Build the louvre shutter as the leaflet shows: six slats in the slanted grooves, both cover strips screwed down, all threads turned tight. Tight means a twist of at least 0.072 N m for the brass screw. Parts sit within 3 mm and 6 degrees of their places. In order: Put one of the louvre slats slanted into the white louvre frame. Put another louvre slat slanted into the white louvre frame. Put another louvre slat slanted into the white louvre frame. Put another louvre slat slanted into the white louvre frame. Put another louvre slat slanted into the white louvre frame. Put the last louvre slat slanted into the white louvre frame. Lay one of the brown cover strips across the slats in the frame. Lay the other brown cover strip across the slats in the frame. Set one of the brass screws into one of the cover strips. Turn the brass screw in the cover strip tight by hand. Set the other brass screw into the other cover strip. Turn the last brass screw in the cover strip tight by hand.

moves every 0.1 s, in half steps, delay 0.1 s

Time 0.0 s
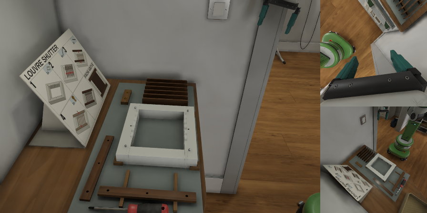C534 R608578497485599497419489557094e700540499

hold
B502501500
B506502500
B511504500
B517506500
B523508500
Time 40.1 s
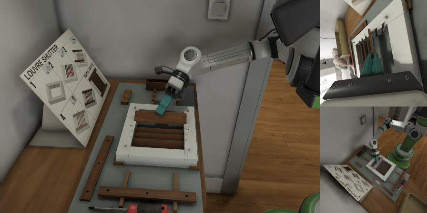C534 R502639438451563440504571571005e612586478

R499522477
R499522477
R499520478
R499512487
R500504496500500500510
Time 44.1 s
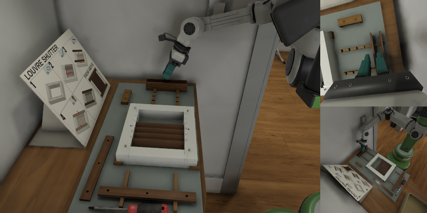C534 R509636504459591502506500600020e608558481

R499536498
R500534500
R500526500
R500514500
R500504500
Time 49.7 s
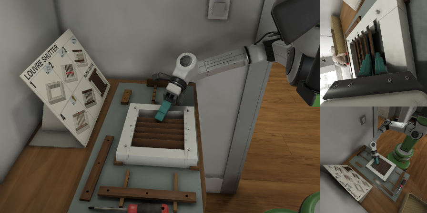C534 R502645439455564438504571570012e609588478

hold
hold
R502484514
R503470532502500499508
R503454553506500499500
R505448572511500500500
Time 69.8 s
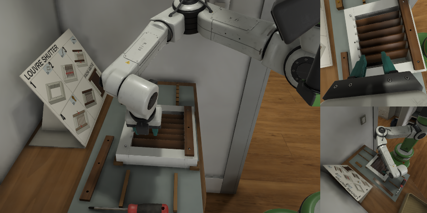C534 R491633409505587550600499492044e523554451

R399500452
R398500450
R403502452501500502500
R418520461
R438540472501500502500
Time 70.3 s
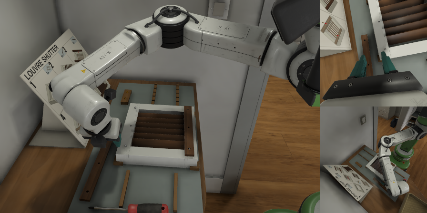C534 R463635395505586551600499491044e507559427

R465548485
R487544495
R499526503
R501510502500500500500
hold
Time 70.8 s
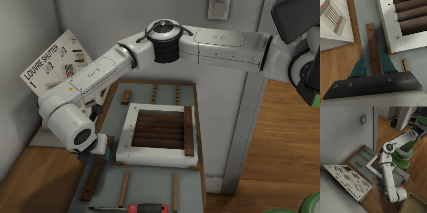C534 R458644393505586551600500490044e505565422

hold
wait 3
R501508502
R501518502
R503524501
R502522499
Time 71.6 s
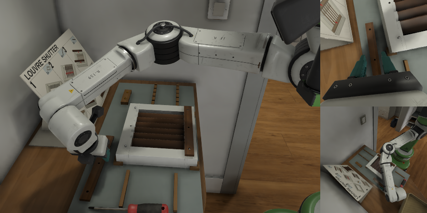C534 R458646393505586551600500490044e505566422

R500520500
R500516500
R500510500
hold
hold
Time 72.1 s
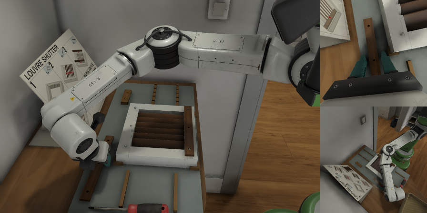C534 R458651393505586551600500490044e505569421

R500498500500500500460
R500498500500500500460
R500498500500500500460
hold
R500500500500500500460
R500500500500500500467
hold
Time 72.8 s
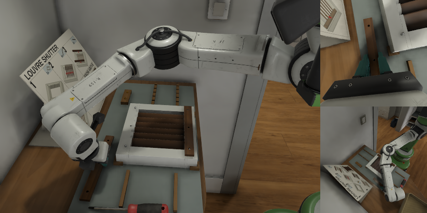C534 R458650393505586551600500490028e505569421

hold
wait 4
R500482500
R500460500
R500430500
R504416505
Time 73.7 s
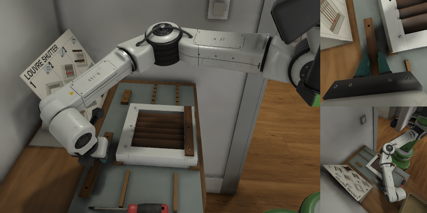C534 R458643393505586551600500491027e505564422

R516422528
R533446556500500500500
R545472579500498500500
R551492589
R553500593500498500500
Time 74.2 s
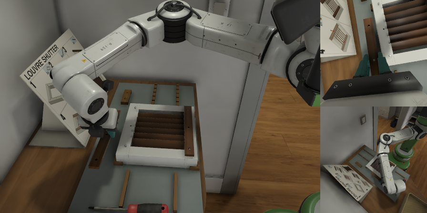C534 R465630406504586551600500492027e511555434

R553502593500498500500
R551504587500496500500
R546510576e557498561
R528520551
R512528523
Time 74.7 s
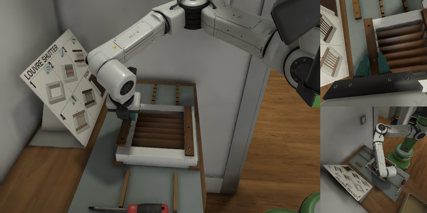C534 R478633429503586551600501494027e529553456

R502520506
hold
R502500499
hold
hold
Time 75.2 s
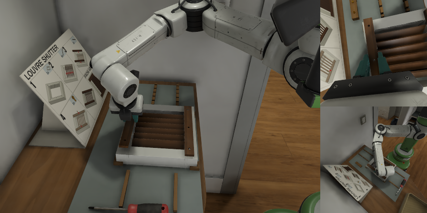C534 R479636429503586551600500494027e529554456

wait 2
R500506500
R500512500
R500514500
R501514502
R501512502
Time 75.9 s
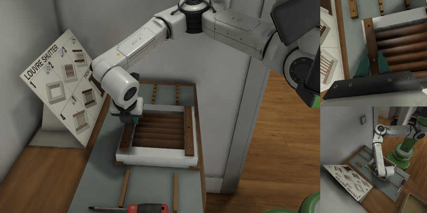C534 R479639430503586551600500494027e528556456

R500510500502498499510
R502506499502498499509
R502502499500500500500
hold
hold
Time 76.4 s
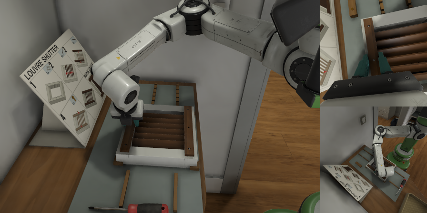C534 R479640430503586552600500494037e528557456

hold
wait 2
R500484500
R498468505497500499480
R493464529491496499500
R487470556484492498500
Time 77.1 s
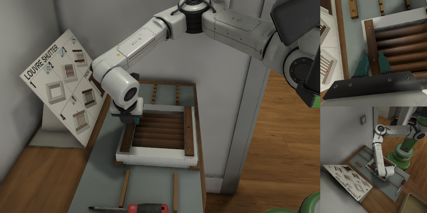C534 R479637430503586551600500495027e529555456

R483484577478490499500
R481496587473488498500
R481502593473486498500
R480502591473486498500
R479502592473488498500
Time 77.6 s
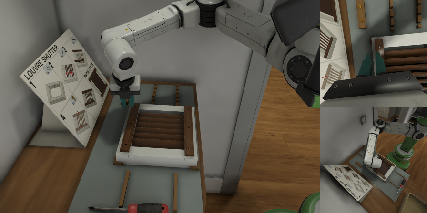C534 R474634452500595531600498506016e546556470

R479502592471488499500
R480502591471486499500
R481506587473486498500
R485526572480488498500
R488546553485492500500
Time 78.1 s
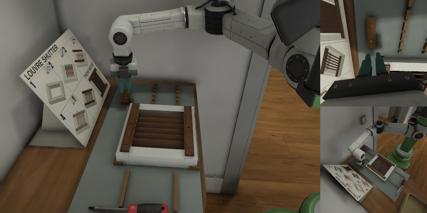C534 R469634474500600507599499516016e551563472

R493548529492496501500
R498536510
R500518500
R500506500
hold
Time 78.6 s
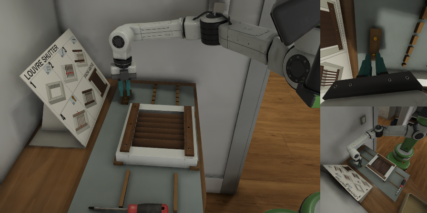C534 R468644481500600500598500520016e548571471

hold
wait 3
R502510499
R502520499
R502524499
R502518499
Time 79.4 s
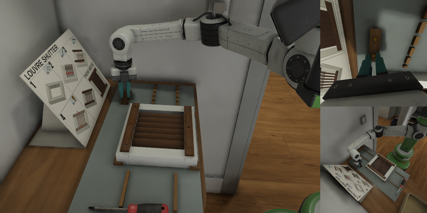C534 R468647481500600500598500520016e548573471

hold
R500502500
R500500500500500500484
hold
hold
hold
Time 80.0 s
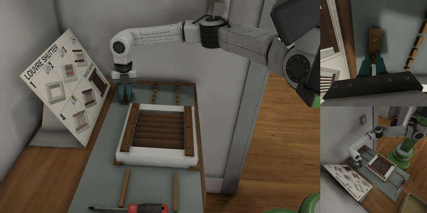C534 R468649481500600500598500520011e548574471

hold
hold
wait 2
R500482500
R500462500
R505434496500498500500
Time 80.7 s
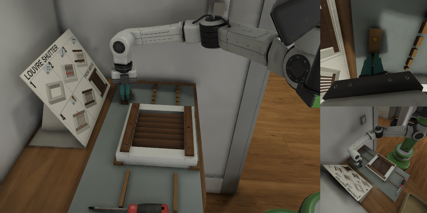C534 R468646481500600500598500520008e549572471

R514420487500494500500
R536428467500486500500
R560452446499476498500
R574478433499472498500
R576492428497470499500
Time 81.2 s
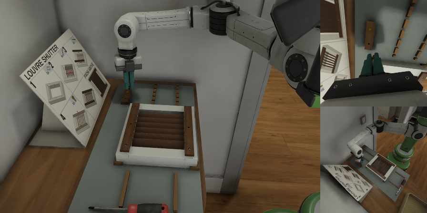C534 R475631474500600501595500530008e557563475

R578500427497468499500e565496520
R580500427499468498500e562500517
R580500427499468498500
R577500426499468498500
R577502426497468499500
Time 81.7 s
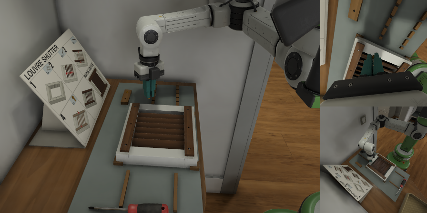C534 R495630455500600501583500555008e573560480

R580502427498470501500
R580500427500470500500
R578500427499468498500
R574500429499470498500
R568500436497474499500
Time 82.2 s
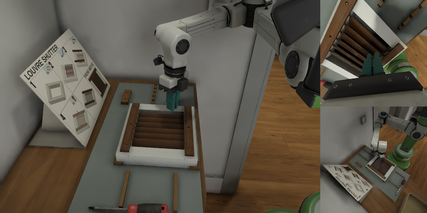C534 R518630434500600501562500578008e585558482

R551500452499478498500
R534500468499482498500
R517500484500470500500
R507500495498450501500
R500500500500422500500
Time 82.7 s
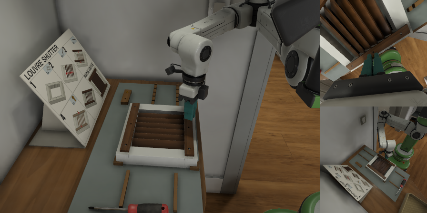C534 R528630425500600500545500589008e586557482

R500500500500400500500
R499500498500390500500
R500498500500386500500e500502500
R500498500500386500500
R500500500500386500500
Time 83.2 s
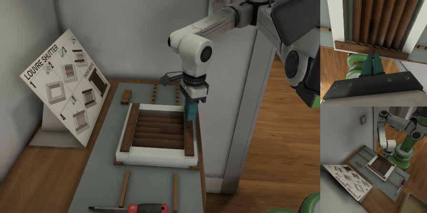C534 R528630425500600500450500587008e586557482

R500500500500386500500
R500500500500386500500
R500500500500386500500
R500500500500386500500
R500498500499386498500e497502499
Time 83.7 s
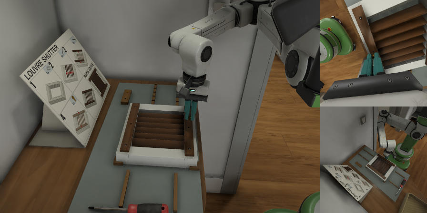C534 R528631425500600500400500501008e586555482

R500498500499386498500
R500500500500386500500
R500500500500386500500
R500500500500386500500
R500500500500390500500
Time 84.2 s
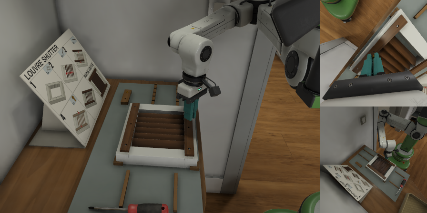C534 R528631425500600500440500420008e585555482

R502500499500410500500
R500500500500434500500
R500498500500464500500
hold
R500498500500498500500
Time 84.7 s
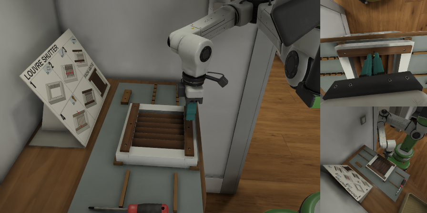C534 R528630425500600500508500400008e585554481

R500500500
hold
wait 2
R500508500
R499518498
R499522498
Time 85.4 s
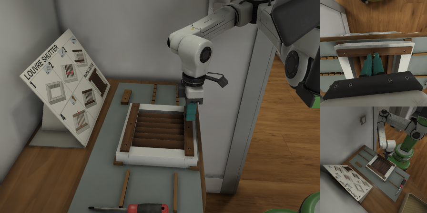C534 R528632425500600500508500400008e585556481

R499520498
R500518500
R500514500
R500508500
hold
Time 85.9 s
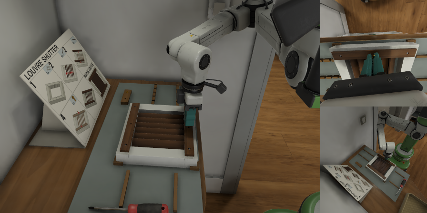C534 R528637425500600500508500400008e584558482

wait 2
R502502499
R502506499
R500508500
R500508500
R500508500
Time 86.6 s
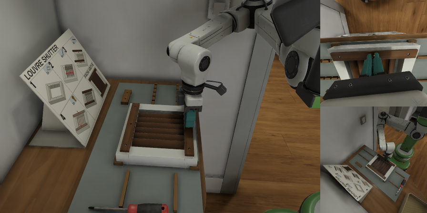C534 R528638425500600500508500400008e584559482

R500508500
R500506500
R500504500
hold
hold
R500502500500512500500
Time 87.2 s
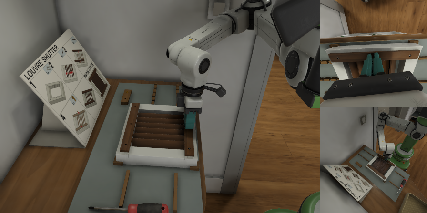C534 R528640425500600500508500400008e583560482

R500502500500532500500
R500502500500554500500
R500502500501574502500
R500502500501584502500
R500502500500588500500
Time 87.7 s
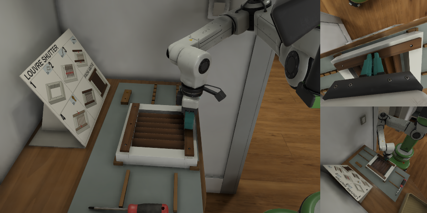C534 R528640425500600500465500406008e584562482

R500502500500590500500
R500502500500590500500
R501502502500588500500
R501502502500588500500
R501504502500590500500
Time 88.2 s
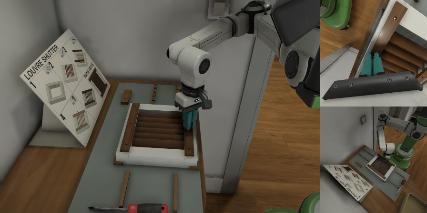C534 R528640425500600500412500453008e585564482

R500504500500590500500
R501502502500588500500
R501502502500588500500
R501504502500590500500
R501502502502590499500
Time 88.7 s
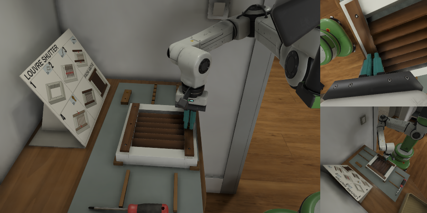C534 R528640425500600500407500538008e586568482

R501502502502588499500
R501502502502588499500
R501504502500590500500
R501504502500590500500
R501502502502590499500
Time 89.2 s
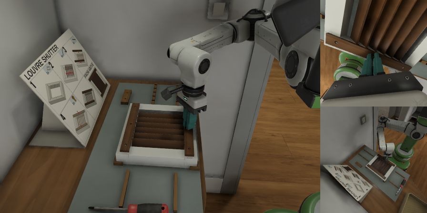C534 R528640425500600499463500593008e587572482

R502502499502588499500
R502502499500588500500
R502504499500588500500
R501504502500590500500
R500502500500590500500
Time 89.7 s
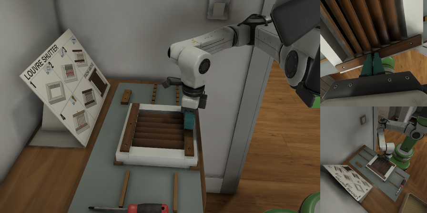C534 R528640425500600500533500594008e588576482

R500502500500590500500
R500502500500588500500
R500502500499588498500
R500502500499588498500
R500502500500590500500
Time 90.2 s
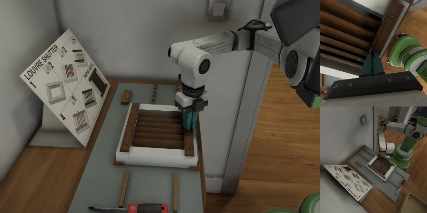C534 R528640425500600500591500541008e588581481

R500504500500590500500
R500502500500590500500
R500502500500584500500
R500502500500570500500
R500502500500552500500
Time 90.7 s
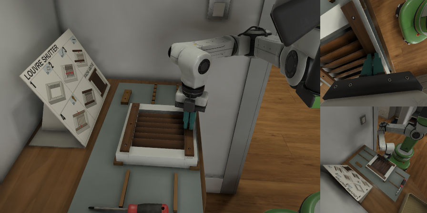C534 R528640425500600500591500458008e589587479

hold
R500502500500508500500
hold
hold
R500502500500500500510
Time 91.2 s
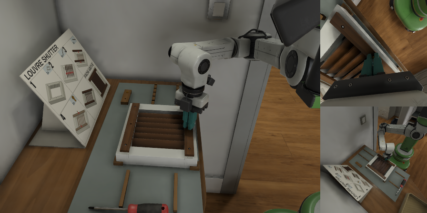C534 R528640425500600500583500444008e589588479

R500502500500500500507
hold
hold
hold
hold
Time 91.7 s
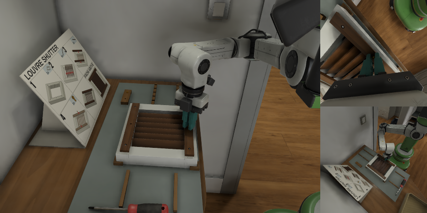C534 R528640425500600500583500444015e589589479

hold
R500502500
R500502500500496500500
R500500500500484500500
R500500500500460500500
R502500499500426500500
R502500499500400500500
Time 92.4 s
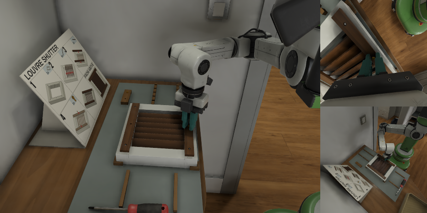C534 R528640425500600500592500462015e589586480

R500500500500388500500
R500500500500388500500e495474504
R500500500500388500500
R500500500500388500500
R500500500500388500500
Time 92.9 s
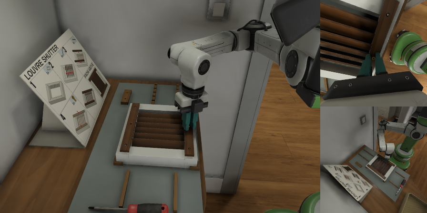C534 R528640425500600500587500549015e588579481

R500500500500388500500
R500502500500386500500
R502500499500386500500e496478502
R502500499500388500500
R501500502500388500500
